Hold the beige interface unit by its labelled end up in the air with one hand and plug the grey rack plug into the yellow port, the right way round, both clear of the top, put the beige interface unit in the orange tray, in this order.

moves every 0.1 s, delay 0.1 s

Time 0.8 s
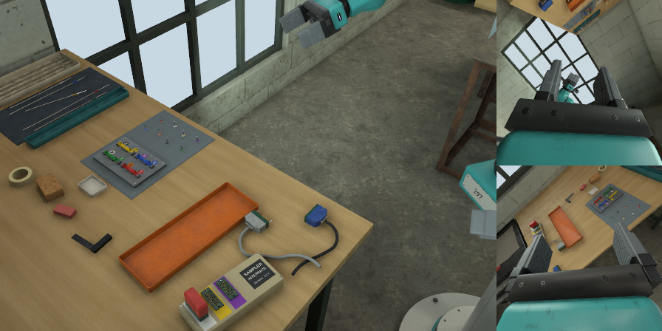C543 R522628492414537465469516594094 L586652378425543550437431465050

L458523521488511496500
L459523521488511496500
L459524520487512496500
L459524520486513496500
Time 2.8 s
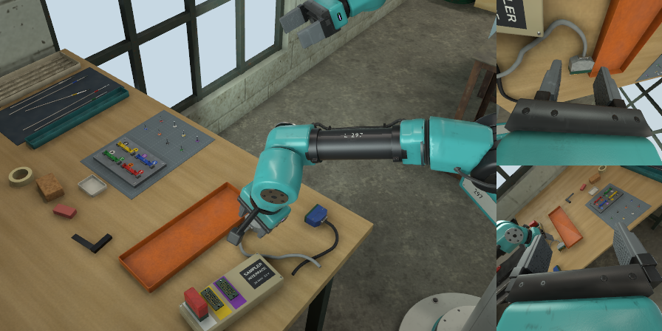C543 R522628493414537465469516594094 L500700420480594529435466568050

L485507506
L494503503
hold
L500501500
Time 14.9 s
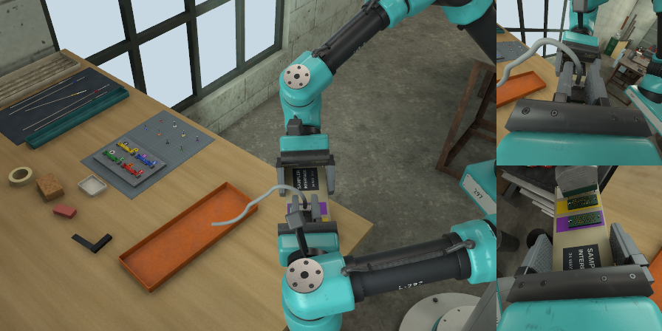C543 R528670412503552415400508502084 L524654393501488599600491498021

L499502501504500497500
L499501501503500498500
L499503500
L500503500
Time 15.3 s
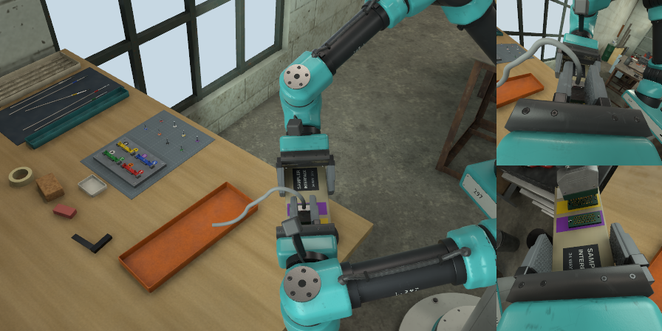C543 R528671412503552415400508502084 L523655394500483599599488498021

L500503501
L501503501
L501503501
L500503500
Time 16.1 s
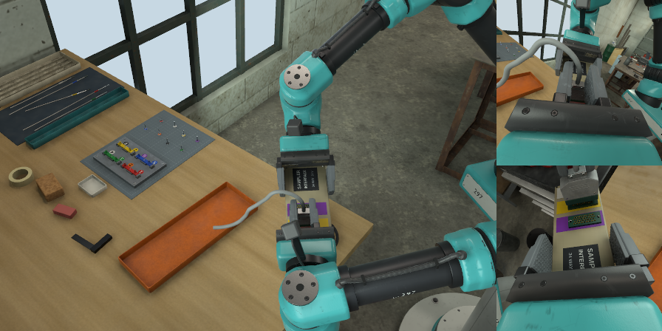C543 R528671412503553415400509502084 L523658394501483599599488497021

hold
R500499500499500500500 L500500500
L500499500
hold
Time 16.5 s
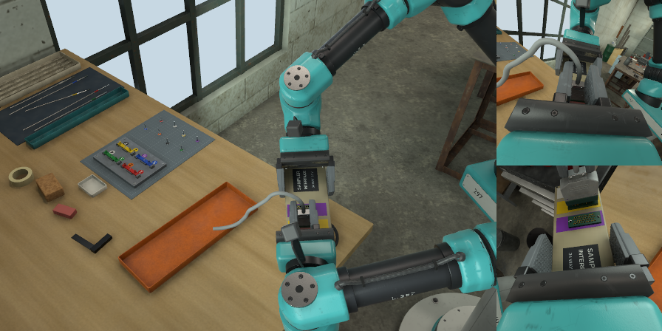C543 R528671412503553415400509502084 L523658394501483599599488497021

hold
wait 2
L500500500500500500513
hold
hold
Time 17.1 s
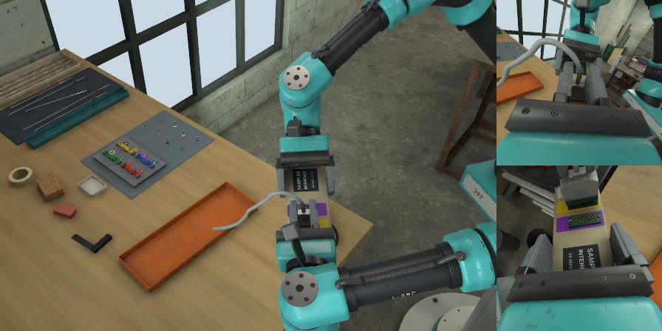C543 R528671412503552415400509502084 L523658394500483599599488497029

hold
hold
L500501495
L500501490499500500540
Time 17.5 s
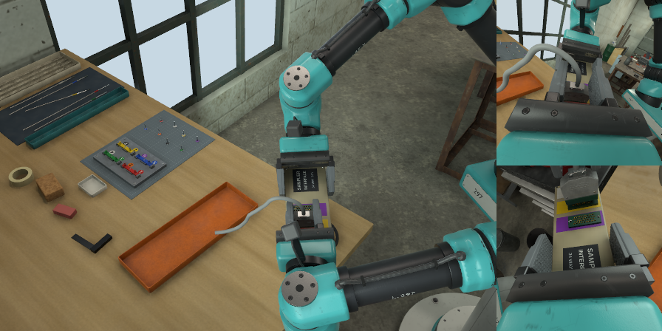C543 R528671412503552415400509502084 L523658394500483599599488497034

L500502485496500500540
L500503480494501500540
L500505473493501500540
L500506468493501499540
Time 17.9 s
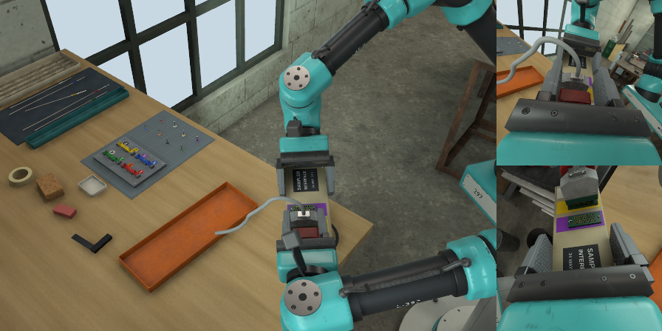C543 R528671412503552415400509502084 L523659386501490599599487497056

L500504472495501493533
L500503480498501484500
L502505487499501474500
L505509491500501466500
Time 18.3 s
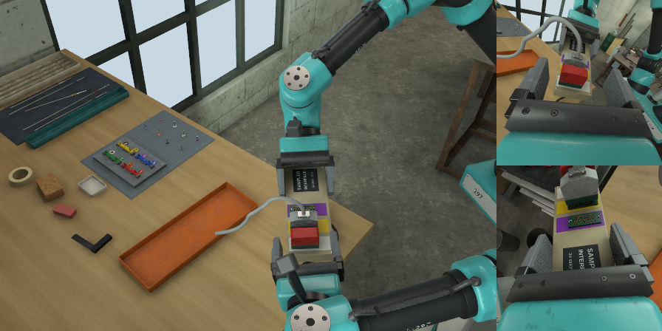C543 R528671412503552415400509502084 L523661375502496600595470497092

L507511495500501462500
L508513498499502459500
L509513500499502459500
L509514501499502459500
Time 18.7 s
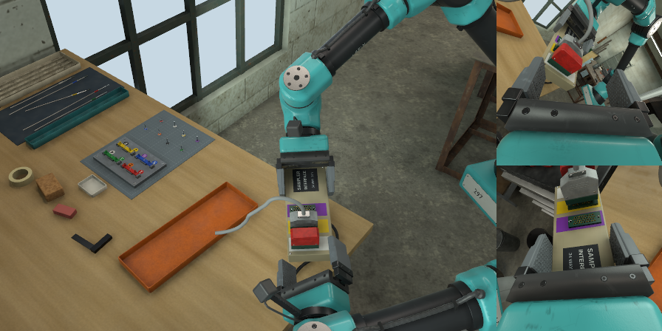C543 R528671412503552415400509502084 L526666373501495600562422496094

L508513503499502460500
L507513505499502462500
L506509509499501469500
L504505512499501477500
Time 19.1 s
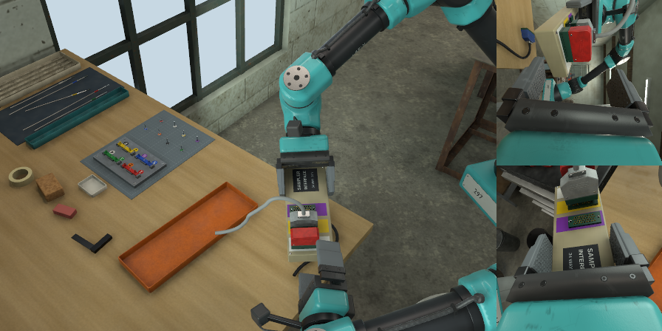C543 R528671412503552415400509502084 L530672375501495600508400495094

L502501509500501487500
hold
L500500500
hold
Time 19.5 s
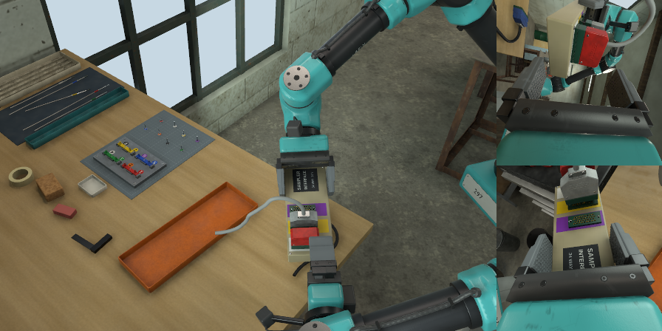C543 R528671412503552415400509502084 L531673378501495600492400495094

L500500501
L499501507
L498502515501499501500
L499501522
L500499525
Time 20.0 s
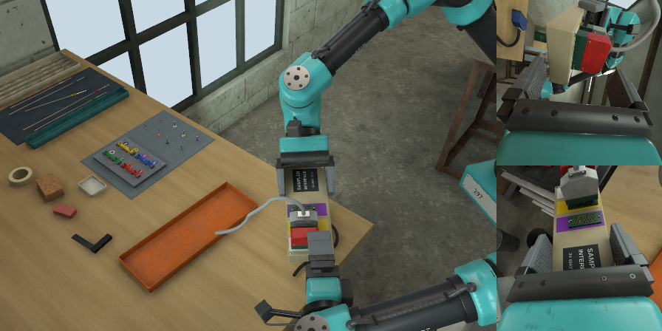C543 R528671412503552415400509502084 L530674384500494600493400494094

L500498524
L500499521
L500499517
L500499513
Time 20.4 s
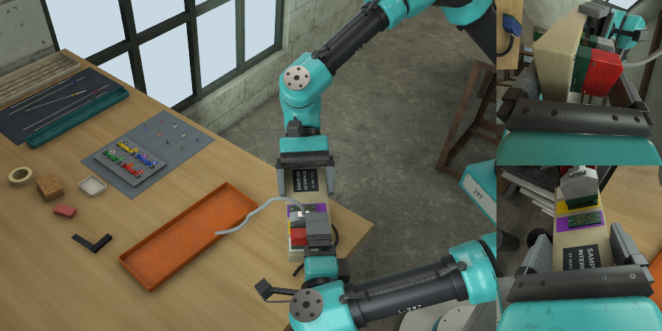C543 R528671412503552415400509502084 L530673393501494600493400494094

L500500507
L500500503
hold
L500500501500500500460
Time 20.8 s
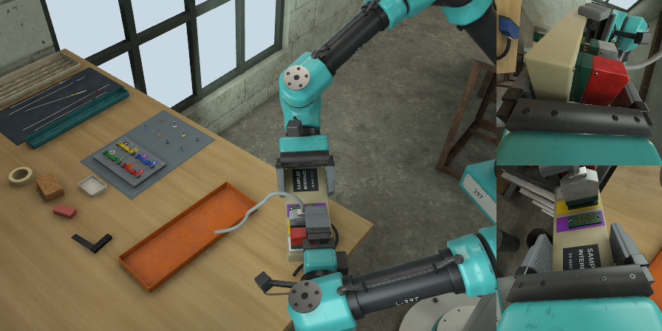C543 R528671412503552415400509502084 L530673395500494600493400494094

L500500500500500500460
L500500500500500500460
L500500500499500499460
L500501502498500499460
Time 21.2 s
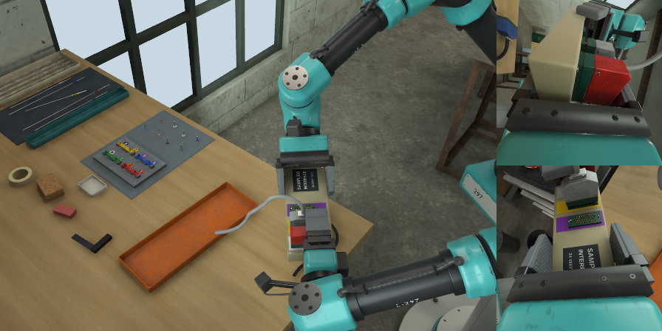C543 R528671412503551414400509502084 L530672395500492600493401492079

L500502502498500500460
L500502501497500500460
L500501501497500499500
hold
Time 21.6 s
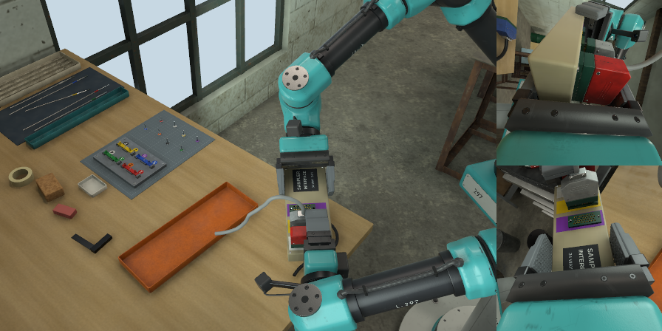C543 R528671412503551414400509502084 L530672395500492600493401492079

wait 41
L500502501496500499500
L500503499490501498500
L501505497483502497500
L501505497483501497460
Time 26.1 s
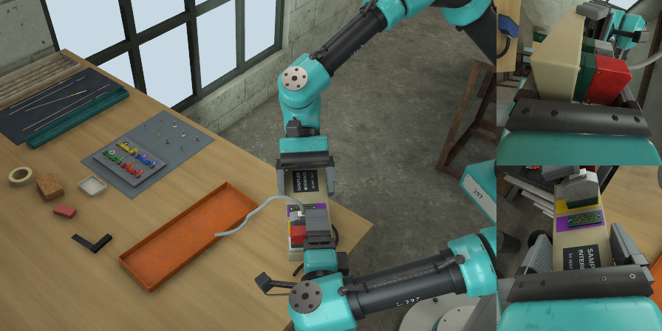C543 R528672411503550414400510502084 L530672394501500600492400500078

L501506498489500496460
L500506501499500498460
L499504503506499500500
L500502502505499500500
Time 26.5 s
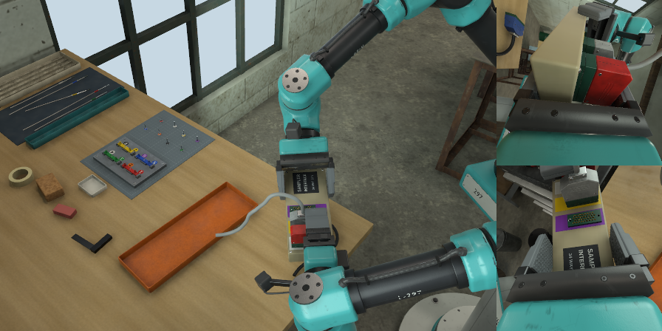C543 R528672412504553415400509502084 L530672395501497600492400497077

hold
hold
hold
hold
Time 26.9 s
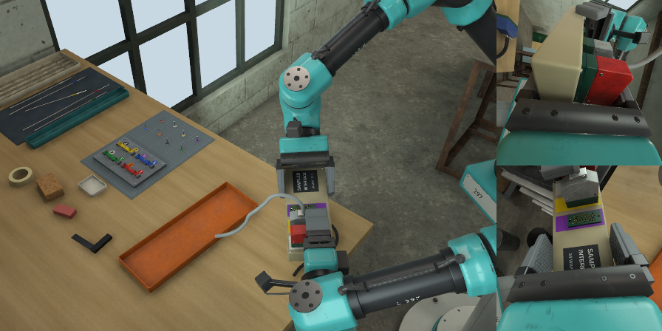C543 R528671412503553415400509502084 L530672395500494600492401494075

hold
L500503501
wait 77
L500500500500500500500
hold
hold
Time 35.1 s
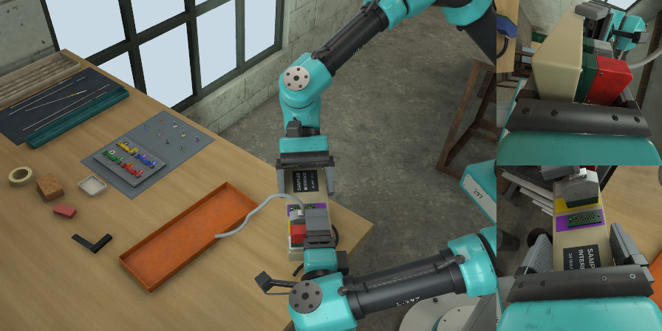C543 R528671412503552415400509502084 L530672395500492600492401492075

hold
L500500500500500500500
hold
hold
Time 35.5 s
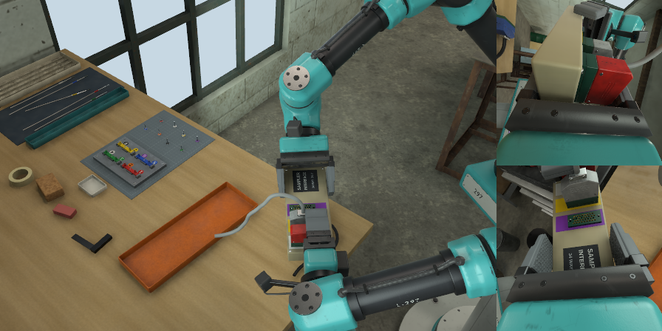C543 R528671412503552415400509502084 L530672395500491600493401491074

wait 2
L500501500499500500520
hold
L500500500
hold
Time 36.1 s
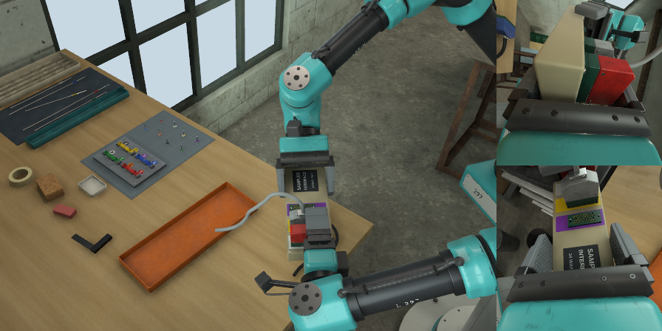C543 R528671412503552415400509502084 L530672395500492600492401492094

hold
hold
L500501495498500499500
L500504486496500499500
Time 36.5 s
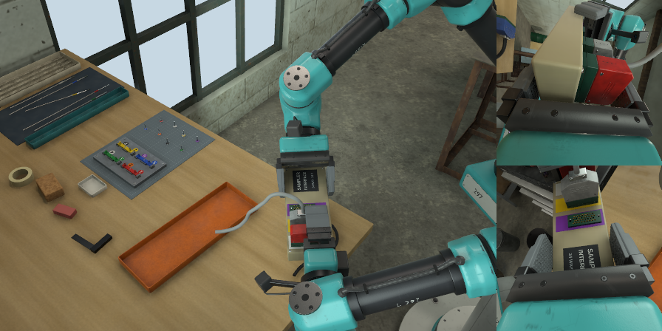C543 R528671412503552415400509502084 L530672394500493600492401493094

L500505475
L500504464
L502500457
L507494455
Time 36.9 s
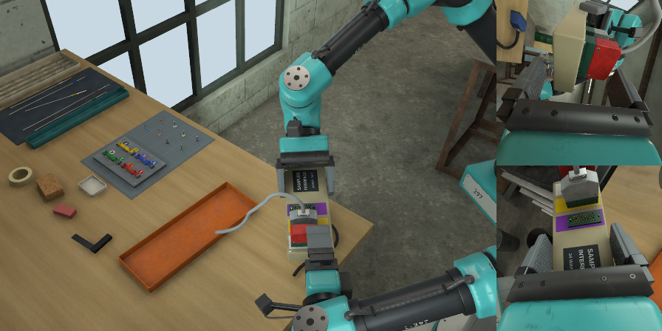C543 R528671412503552415400509502084 L530673379500496600492400496094

R496498501499501500500 L513488458
R487497502499502501500 L517483463
R475496503499505501500 L518482470
R465495505498508501500 L516484477
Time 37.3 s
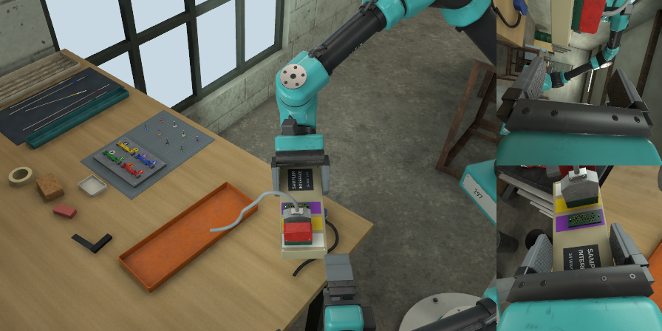C543 R522670413499553415401508506084 L537667363500496600492400496094

R457494506498511502500 L511489484
R453494507498515502500 L505495493
R452492506498517502500
R453493507498518503500
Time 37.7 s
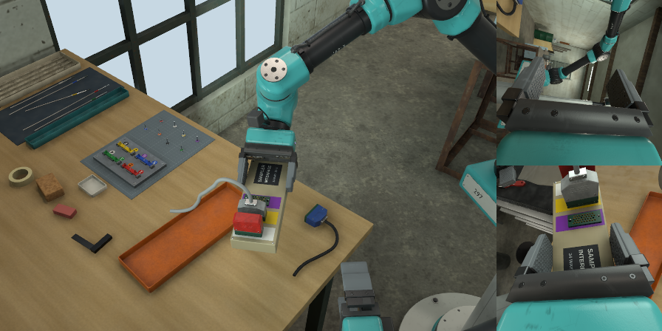C543 R502668415480551416404506526084 L540664359500496600492400496094

R454493507497518503500
R454493507497518503500
R454496507498518503500
R454503507498518503500
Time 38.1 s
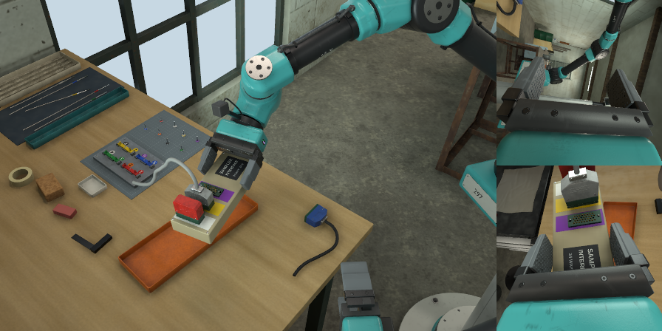C543 R482666418456548424414504551084 L540664359500496600492400496094

R460515507498516503500
R471530506498514503500
R484541503499511502500
R495545501499506502500
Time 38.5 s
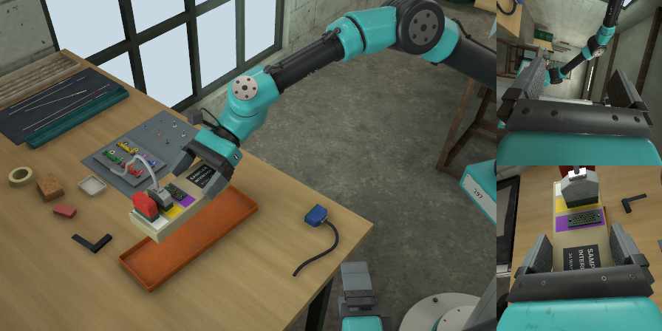C543 R468678420440545434427503568084 L540664359500496600492400496094

R500542501499503501500
R500536502
R500529499
R500522500500500501500
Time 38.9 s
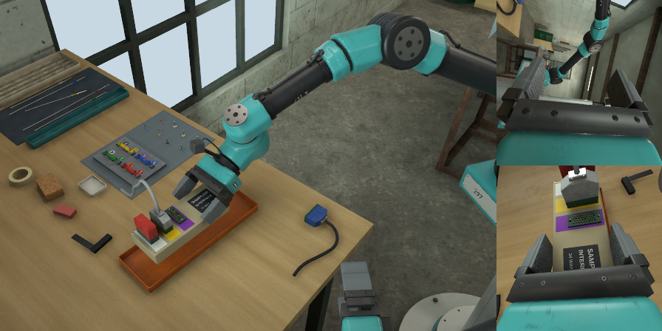C543 R468693421438545436429503570084 L540664359500496600492400496094

R500514501
R500505500
hold
hold
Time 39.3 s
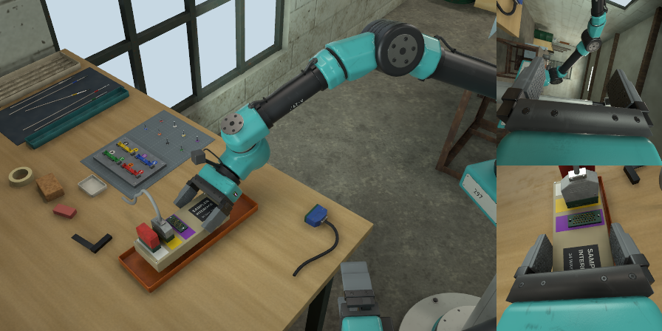C543 R468699421438545436429502570084 L540664359500496600492400496094

R500498500 L500500500500500499500
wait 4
R499498500
hold
hold
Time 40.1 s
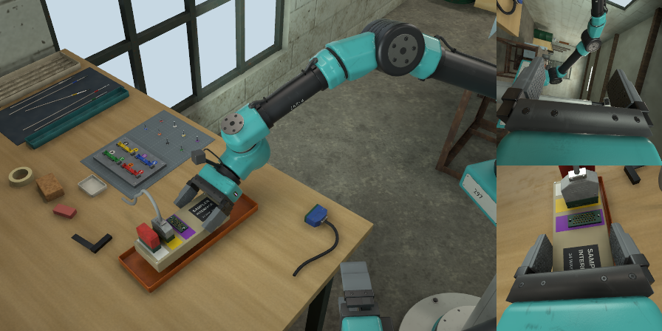C543 R468699421438545436429502570084 L540664359500496600491401496094

hold
R499499500
R499500500
R500501500
R500502501499500501500
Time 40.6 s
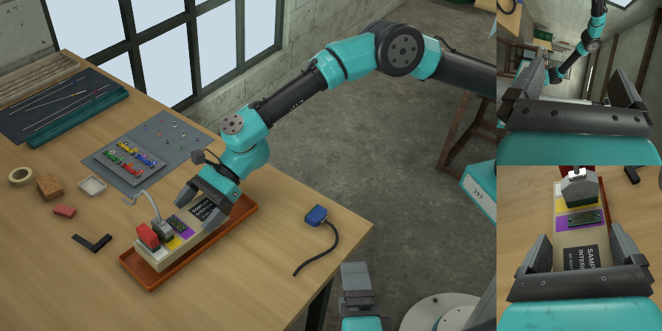C543 R468699421438545436429502570084 L540664359500496600491401496094

R499502501
R499502500
R500503500
R500504501499500501500
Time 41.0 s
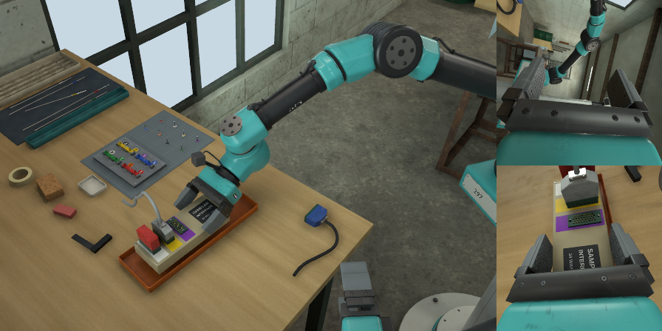C543 R468701421438545436429502570084 L540664359500496600491401496094

R499503500
R499503500
R500503500
R500503501
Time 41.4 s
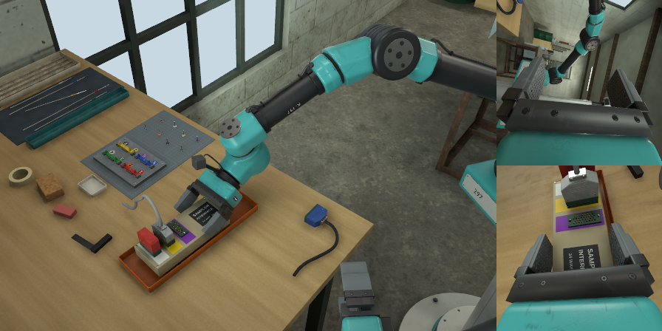C543 R468703421438544435429502570084 L540664359500496600491401496094

R499504500
R499504500
R500504500
R500503500
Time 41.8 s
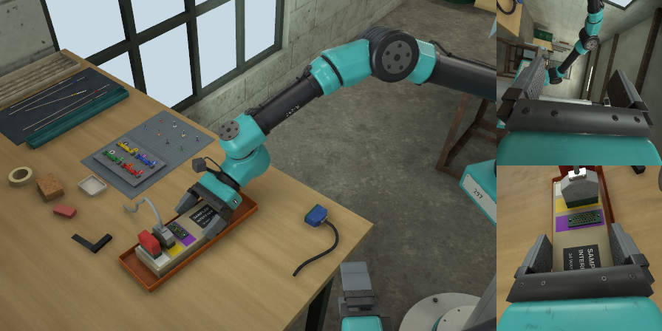C543 R468705421438544435429502570084 L540664359500496600491401496094

R500505500
R500506500
R500499500500500500500
hold
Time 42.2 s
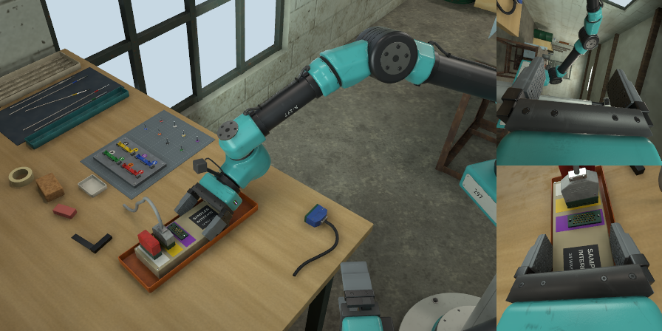C543 R468705421437543435429501570084 L540664359500496600491401496094

hold
hold
hold
hold
R500500500501500498510
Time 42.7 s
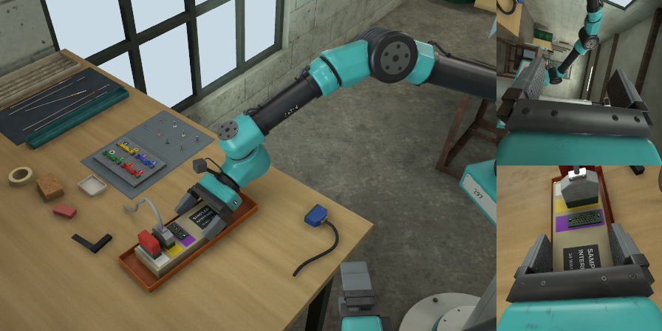C543 R468705421437543435429501570084 L540664359500496600491401496094

R500500500501500498505
hold
hold
R501498500
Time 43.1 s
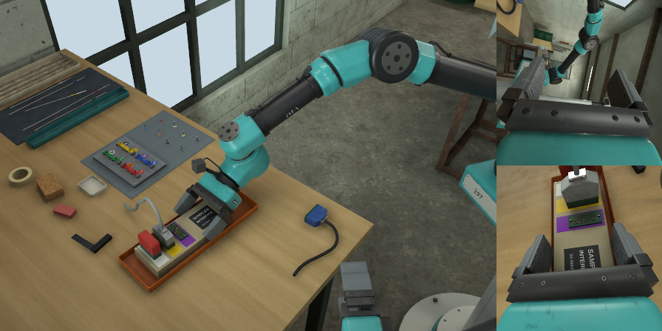C543 R468705421438545436429502570089 L540664359500496600491401496094

R501492501
R502485502
R503478503
R506471507500500500505
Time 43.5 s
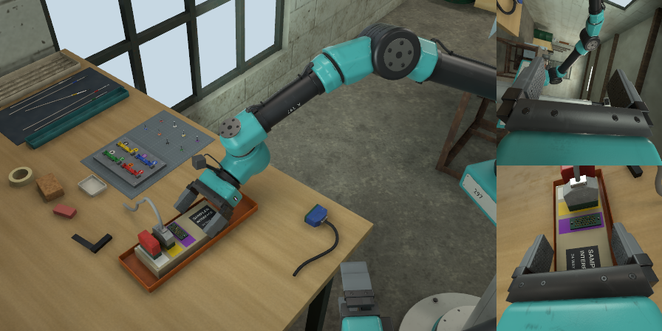C543 R469701421438545436429502570089 L540664359500496600491401496094

R513465513
R519464519
R522467522
R521475522
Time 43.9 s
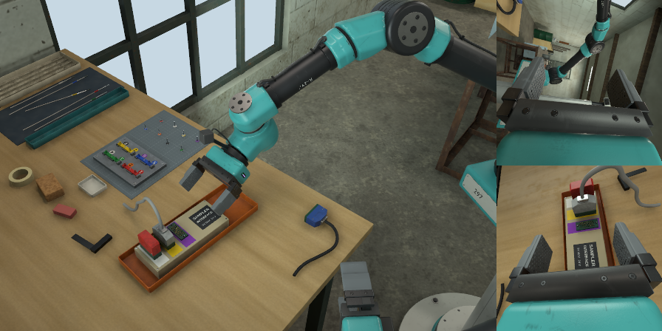C543 R474687427438544436429502570094 L540664359500496600491401496094

R519479519
R513487513
R506494506
hold
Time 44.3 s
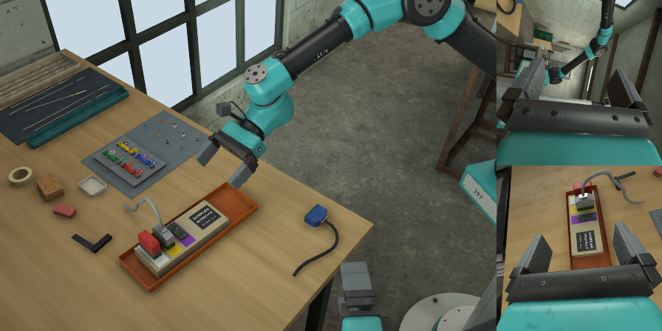C543 R482678435438544436429502570094 L540664359500496600491401496094

hold
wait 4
R500501501
hold
hold
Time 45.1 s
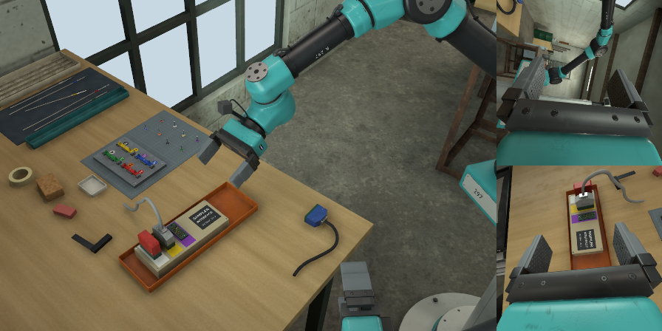C543 R482678435438545436429502570094 L540664359500496600491401496094

hold
hold
hold
hold
